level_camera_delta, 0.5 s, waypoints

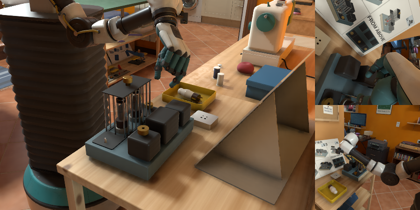R 28 301 722, -35 91 -22, 69 9 -72, 23, tips 15 20 124, 15 73 125, 6 43 74, -9 40 66, -22 39 60. Base. Camera 1239, 1 47 88, 100 -2 0

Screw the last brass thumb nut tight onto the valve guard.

R487488394536485472501t500499500i500500500m500500500r500500499l500500500 B500500500
